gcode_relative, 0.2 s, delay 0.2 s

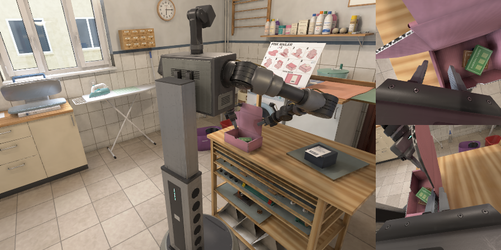R 483 -145 1009, 12 81 -57, 99 -14 0, 6. L 468 39 954, 29 -15 -95, -65 -76 -8, 50. Base. Camera -793 -772 1609, 64 66 -40, 70 -71 -6

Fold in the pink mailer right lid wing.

T1 G91 G1 X0.0 Y0.0 Z0.0 A0.0 B0.0 C0.0 S0.0
T2 G91 G1 X-1.2 Y14.9 Z7.6 A-3.7 B-0.4 C-7.2 S53.4
